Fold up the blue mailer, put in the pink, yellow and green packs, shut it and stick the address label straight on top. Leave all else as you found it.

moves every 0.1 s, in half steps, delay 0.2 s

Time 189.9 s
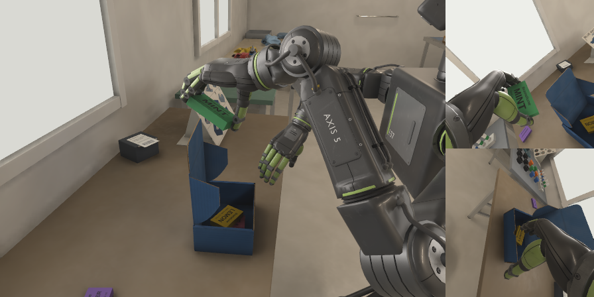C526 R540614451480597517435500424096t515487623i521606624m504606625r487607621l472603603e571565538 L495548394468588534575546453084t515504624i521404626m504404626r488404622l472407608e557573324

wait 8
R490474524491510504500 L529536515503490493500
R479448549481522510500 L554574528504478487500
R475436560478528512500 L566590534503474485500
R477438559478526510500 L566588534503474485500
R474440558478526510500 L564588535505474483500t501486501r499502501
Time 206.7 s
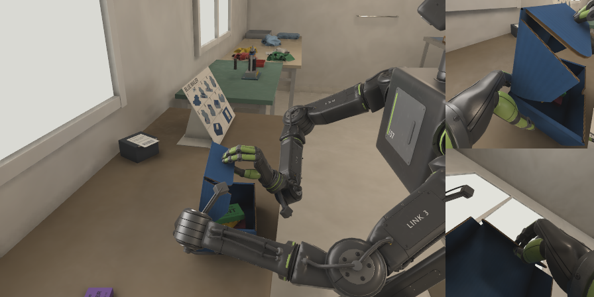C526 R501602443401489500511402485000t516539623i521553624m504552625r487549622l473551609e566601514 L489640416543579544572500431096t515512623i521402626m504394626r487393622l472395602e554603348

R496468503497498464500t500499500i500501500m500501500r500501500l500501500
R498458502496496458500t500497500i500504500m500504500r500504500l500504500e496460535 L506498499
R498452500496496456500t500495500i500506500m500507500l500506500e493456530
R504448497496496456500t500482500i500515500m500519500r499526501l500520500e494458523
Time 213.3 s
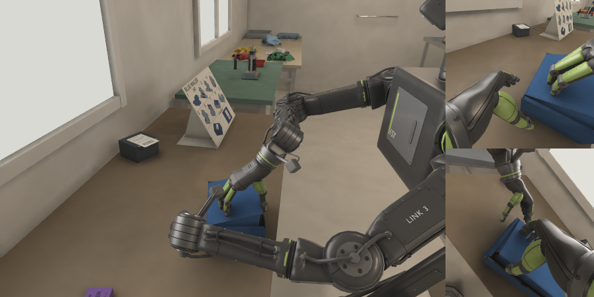C526 R512628424501600499401500485084t517497624i520594624m503596624r487584621l472586609e556587502 L485641409543579544572500430096t515512623i521394624m504394626r487393622l472395602e552599349

R507530503
R507528503505498483500
hold
R503528504
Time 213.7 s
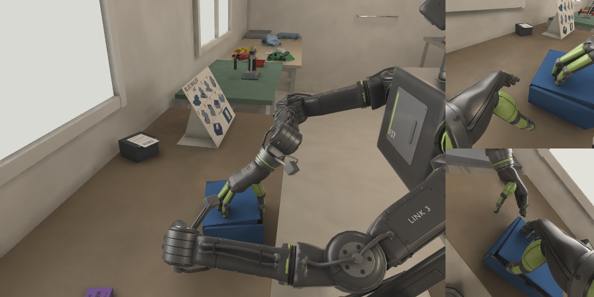C526 R512629424499600499401499485081t517501624i519594624m502598624r487584621l472586609e556588502 L484640405543579544572500431096t515512623i521394624m504394626r487393622l472395602e552599348

L500500500
hold
hold
hold
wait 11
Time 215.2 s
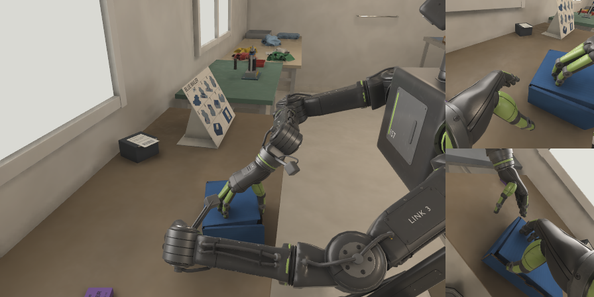C526 R512629424499600499401499485080t517501624i519594624m502598624r487584621l472586609e556588502 L485640405543579544572500431096t515512623i521394624m504394626r487393622l472395602e552599348

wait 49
R505520505
R505514505t499532498i501482501m502489501r500503501l500502500
R505508505t498510502i501494503m502496502r500511501l500509498
R507506505t498490500i501507501m501504501r500518500l500513495
R507502503t498487499i501506501m501505501r500516499l501511495
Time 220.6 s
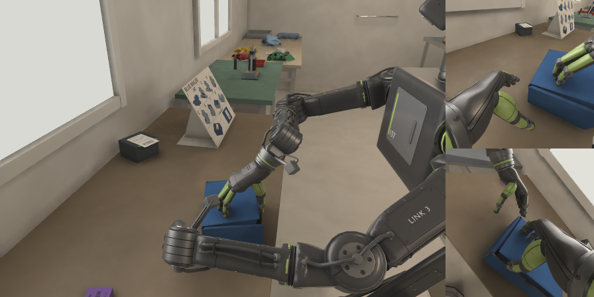C526 R512628424501600499401500485077t517505625i520595625m503598624r487586622l472588609e556587502 L484641405543579544572500431096t515512623i521394624m504394626r487393622l472395602e552599348

R506492501t498485497i501507499m500506500r500510499l500507496
R508482500t499492498i501505499m500505500
R511480502t500497499m500502500
R511478502
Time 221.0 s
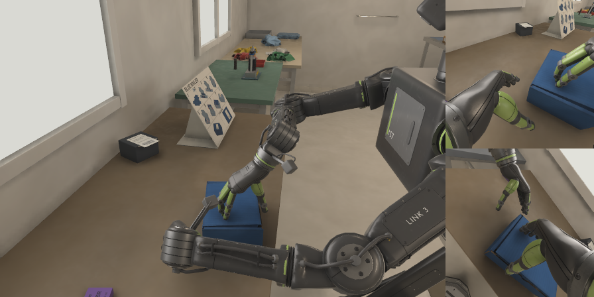C526 R513628424507600501401507485096t515491624i521602626m504604625r487604622l473599605e555586502 L484641404543579544572500431096t515512623i521394624m504394626r487393622l472395602e552599348

R508480500m500499500
R504488501
R502496502
hold
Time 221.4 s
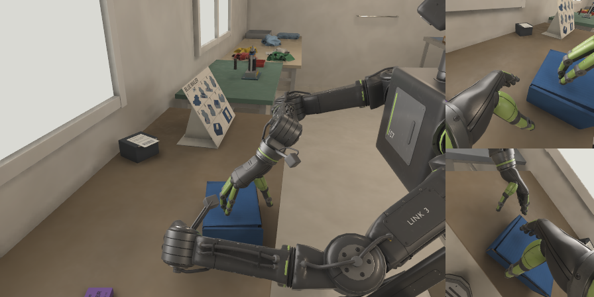C526 R515624424507600501401507485096t515489623i521604625m504605625r487605621l473599605e555585501 L484641404543579544572500431096t515512623i521394624m504394626r487393622l472395602e552599347

hold
hold
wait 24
R516502511500496502500
R530510521500492502500
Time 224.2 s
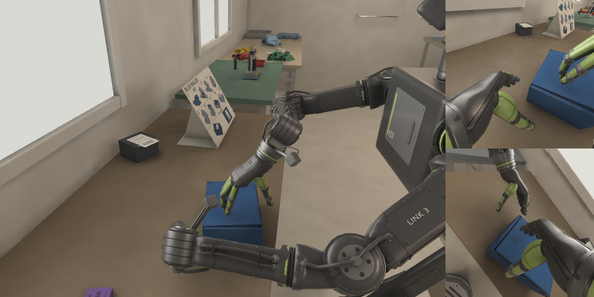C526 R515624424507600501401507485096t515489623i521604625m504604625r487605621l473599605e555585502 L484641404543579544572500431096t515512623i521394624m504394626r487393622l472395602e552599348

R535514526498492502500
R535512524498492500500
R533512522500492500500
R530512521500492502500e512504530
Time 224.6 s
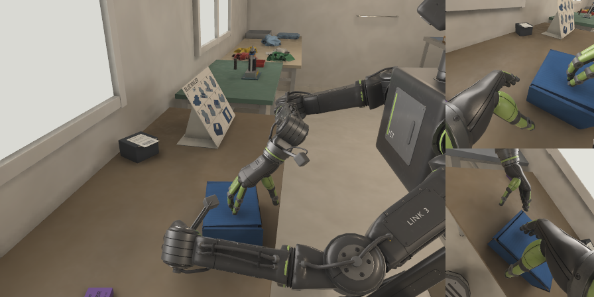C526 R521627428506600501402506479096t515489623i521604625m504604625r487605621l473599605e558587508 L484641405543579544572500431096t515512623i521394624m504394626r487393622l472395602e552599348

R521514514e510504521
R509516506e505506507
R502516502
R500512502
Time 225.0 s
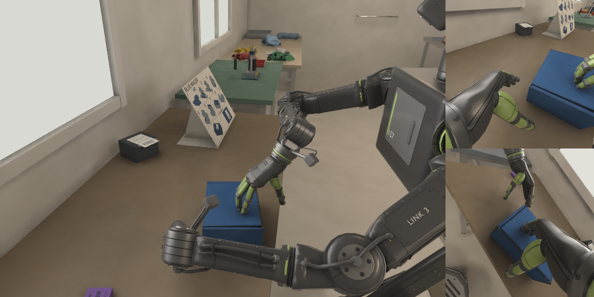C526 R525630431504600501403504475096t515489623i521604625m504605625r487605621l473599605e560589512 L484641404543579544572500431096t515512623i521394624m504394626r487393622l472395602e552599348

R502508502
Rm500500501
hold
hold
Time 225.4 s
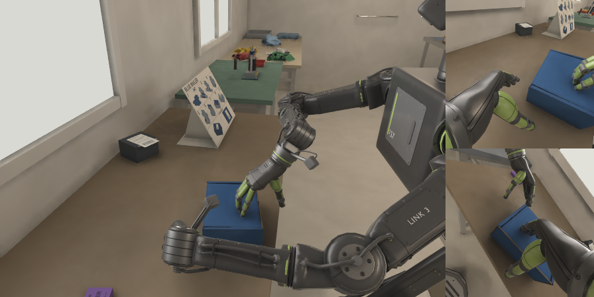C526 R525631431503600501403503476096t515489623i521604625m504604625r487605621l473599605e560589512 L484641404543579544572500431096t515512623i521394624m504394626r487393622l472395602e552599348

hold
hold
Rm500500501
hold
hold
hold
hold
Rm500501502
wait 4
Rm501501500
hold
Rm501502500
hold
Rm500502500
hold
hold
hold
Rm500502500
hold
hold
hold
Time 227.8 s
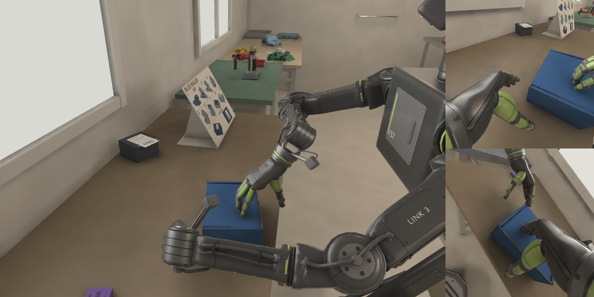C526 R525631431503600501403503476096t515489623i521604625m504604625r487605621l473600605e560589513 L484641404543579544572500431096t515512623i521394624m504394626r487393622l472395602e552599348

hold
hold
hold
hold
Rm500502501
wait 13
R502494502 L512470486
R502478502 L521440472
R504452501 L525426463
R510438500m500499499 L527432469
R508456500m500498499 L519456480
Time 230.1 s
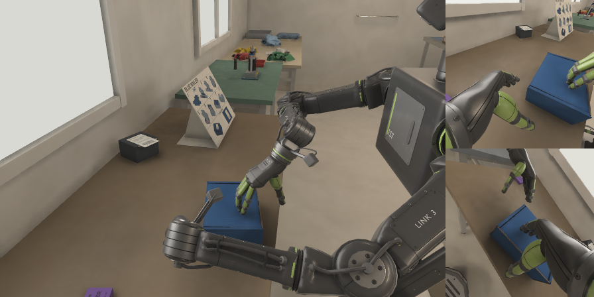C526 R525626431504600501403505476096t515489623i521604625m504606626r487605621l473600605e559587512 L487631399542579544572500431096t515512623i521394624m504394626r487393622l472395602e555597340

R504482501
hold
hold
hold
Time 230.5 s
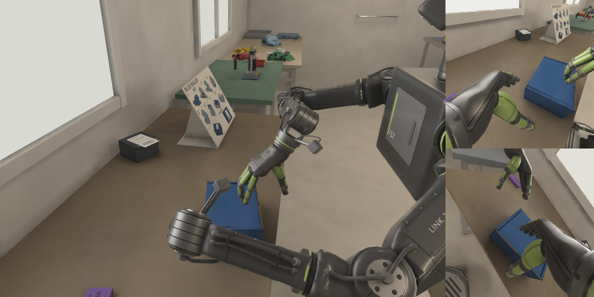C526 R526621431505600501403505476096t515489623i521604625m504604625r487605621l473600605e558585512 L489626397543579544572500431096t515512623i521394624m504394626r487393622l472395602e556596336

hold
L504496501
R504496501
hold
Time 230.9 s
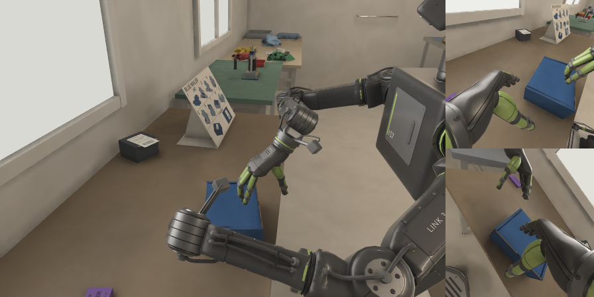C526 R526621431505600501403505476096t515489623i521604625m504604625r487605621l473600605e558585512 L489626397543579544572500431096t515512623i521394624m504394626r487393622l472395602e556596336

R502498502
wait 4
B501499501
B508496503
B520491508
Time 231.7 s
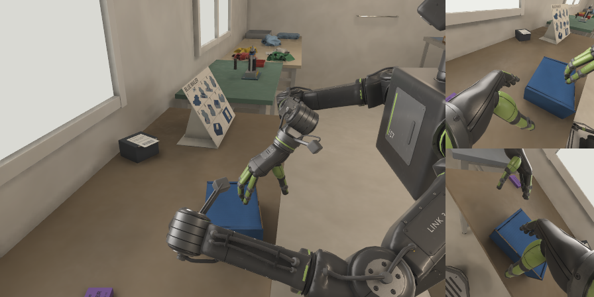C526 R526621431505600501403505476096t515489623i521604625m504604625r487605621l473600605e558584512 L489626397543579544572500431096t515512623i521394624m504394626r487393622l472395602e556596337

B533486513
B541482517
B544480518
B541482517
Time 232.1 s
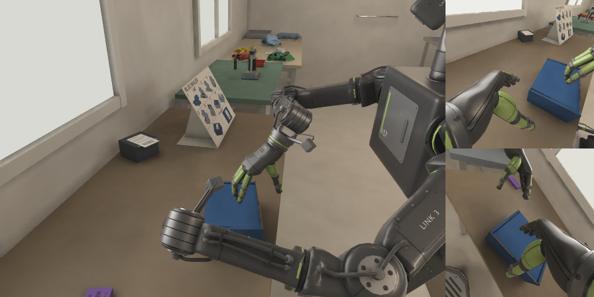C526 R518620433504600502404505473096t515489623i521604625m504604625r487605621l473600605e543585516 L481625398541579546574500433096t515512623i521394624m504394626r487393622l472395602e548596341

L506494499 B532486513
B519491508
hold
hold
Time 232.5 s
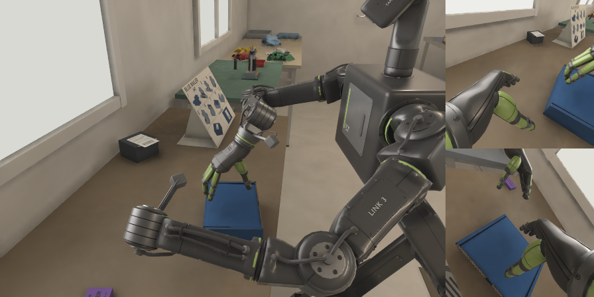C526 R500621437505600501405506469096t515489623i521604625m504604625r487605621l473600605e526584520 L466626401540579547577500436096t515512623i521394624m504394626r487393622l472395602e538596345

hold
hold
hold
hold
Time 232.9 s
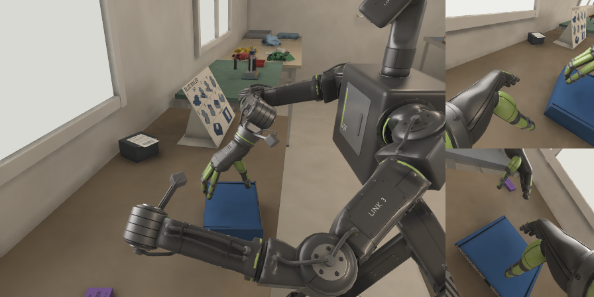C526 R502620436504600502405505468096t515489623i521604625m504604625r487605621l473600605e526584520 L468625399539579548577501436096t515512623i521394624m504394626r487393622l472395602e538596345

hold
hold
hold
hold
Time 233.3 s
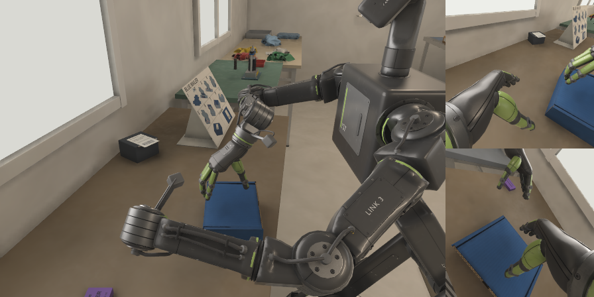C526 R501621437505600502405505468096t515489623i521604625m504604625r487605621l473600605e526584520 L466626400539579547577500436096t515512623i521394624m504394626r487393622l472395602e538596345

hold
hold
hold
hold
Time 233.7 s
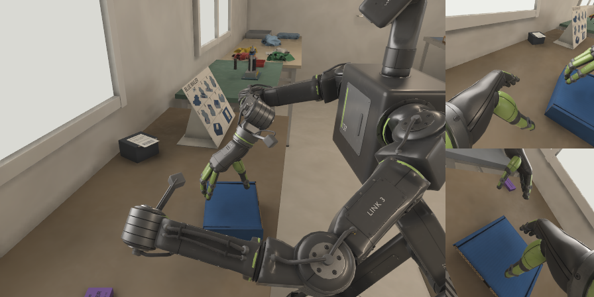C526 R501621437505600502405505468096t515489623i521604625m504604625r487605621l473600605e526584520 L466626400539579548577500436096t515512623i521394624m504394626r487393622l472395602e538596345

hold
R482496546500508508500t500513501i500489501m500489501r500490500l500491504
R462496589501516518500t500515501i500486501m500487501r500488500l500488505
R453494609500518522500t500513500i500488500m500488500r500488500l500488503
R455494606500518520500t500511500i500491500m500489500r500488500l500488501
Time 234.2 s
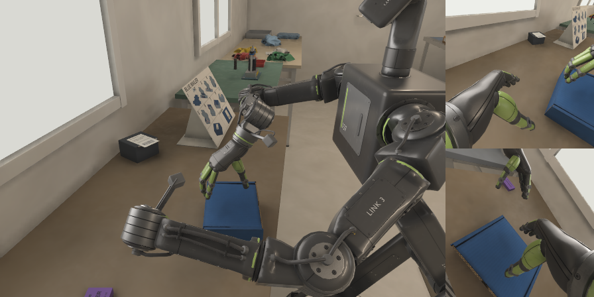C526 R498621443500600502404501472086t515497625i521597626m504598626r487599622l473594607e529584528 L466626400539579548577500436096t515512623i521394624m504394626r487393622l472395602e538596345

R455494604500518520500t500513500i500490500m500488500r500488500l500491499e542488573
R452496603502518522500t500514500i500489500m500488500r500488500
R454496602502518522500t500511500i500490500m500488500r500488500
R456496602500518520500t500500499i500499500m500499500r500494500l500499500
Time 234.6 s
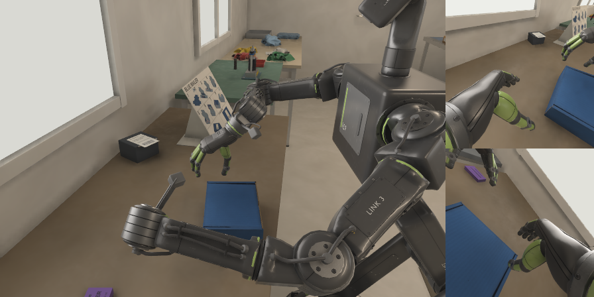C526 R487620466485599503402485486055t515513625i521583626m504583626r487583622l473579609e539583545 L466625400539579548577500436096t515512623i521394624m504394626r487393622l472395602e538596345

R455496604500518522500t501510498i500493499m500496499r500495500l500496500
R453494605502518522500t500501499i500497499m500498499e547492546
R452496603502518522500t501512498i499491499m500494499e544494539
R452496603500520522500t499498501i500498500m500497500e541496533
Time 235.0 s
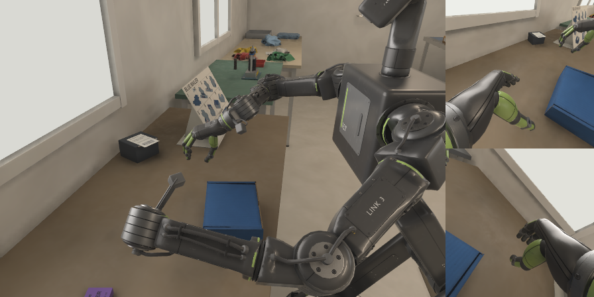C526 R475619492468595508405468500036t516524623i521574625m504575625r487573622l473575609e550582556 L467625400539579548577500436096t515512623i521394624m504394626r487393622l472395602e538596345

R454496602500520520500t500506500i500496500e538498527
R454496602500518520500t499495502i500502501e530500519
R452496603500518522500e525500516
R452498603502518522500i500502500
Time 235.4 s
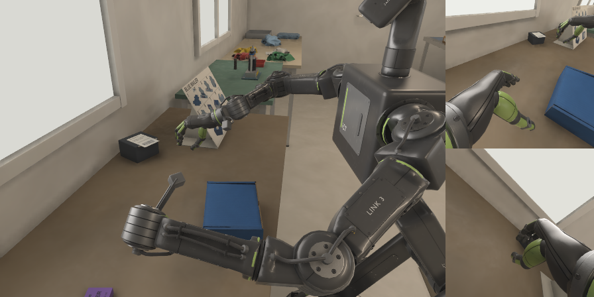C526 R465618512457589512411456511029t516527624i521570625m504572625r487573622l473575609e558582563 L466625400539579547577500436096t515512623i521394624m504394626r487393622l472395602e538596345

R452494601502520522500t500498500
R452496601500520522500
R454496600500518522500
R457496596502516520500e495508495
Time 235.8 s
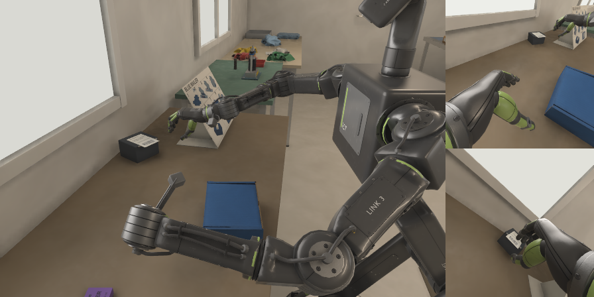C526 R454617534446581520422442522035t515522625i521572625m504572625r487573622l473575609e562583564 L466625400539579547577500436096t515512623i521394624m504394626r487393622l472395602e538596345

R474496558501510514500
R491496518501504506500
R502498498
hold
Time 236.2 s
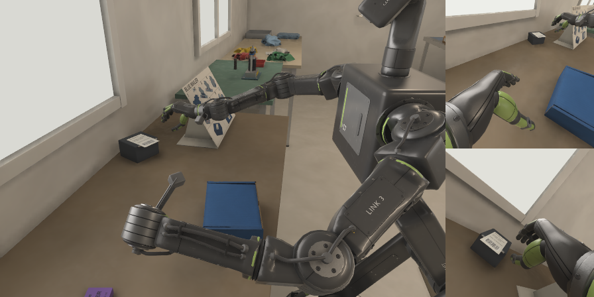C526 R446617551438574526431433529035t515522625i521572625m504572625r487573622l473575609e562584564 L466625400539579547577500436096t515512623i521394624m504394626r487393622l472395602e538596345

hold
hold
R502498498
hold
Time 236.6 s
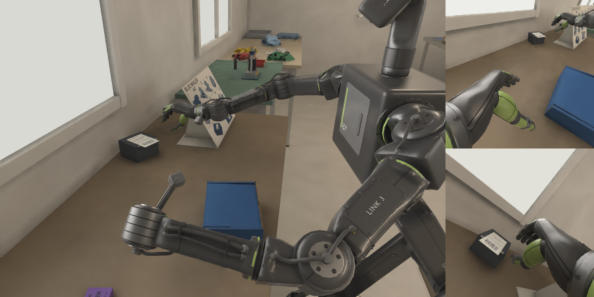C526 R446617550439574526431433529035t515522625i521572625m504572625r487573622l473575609e561584564 L466625400539579547577500436096t515512623i521394624m504394626r487393622l472395602e538596345

R502496498
R502496498
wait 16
R493526485508502519500
R486556468516502540500
R480572459519500547500
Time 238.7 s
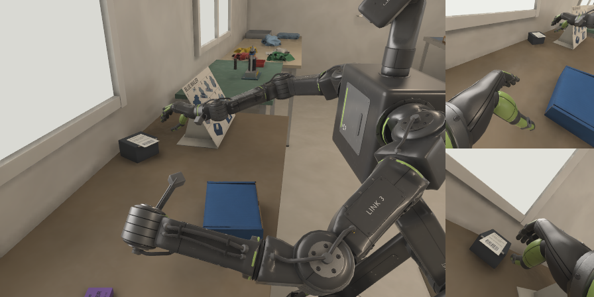C526 R445618550435570528435429528035t515522625i521572625m504572625r487573622l473575609e560587562 L467625400539579547577500436096t515512623i521394624m504394626r487393622l472395602e538596345

R473568464519500545500e461578424
R458550482512498532500
R445526502507498517500
R456510512
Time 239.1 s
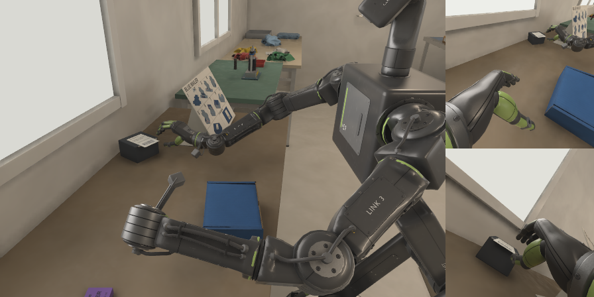C526 R437632543417544535460410517035t515522625i521572625m504572625r487573622l473575609e553603548 L466625400539579547577500436096t515512623i521394624m504394626r487393622l472395602e538596345

R474504511
R489498506
hold
R502496502
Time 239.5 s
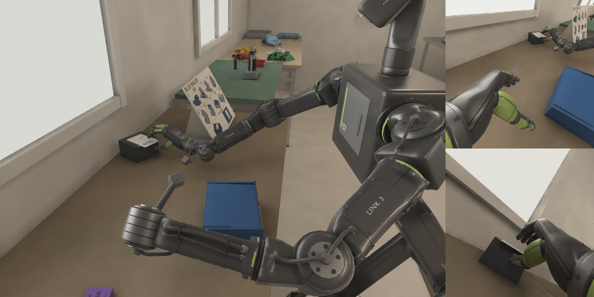C526 R430633545416541535462409516035t515522625i521572625m504572625r487573622l473575609e547604541 L466625400539579547577500436096t515512623i521394624m504394626r487393622l472395602e538596345

hold
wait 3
R502496502500500502500
hold
hold
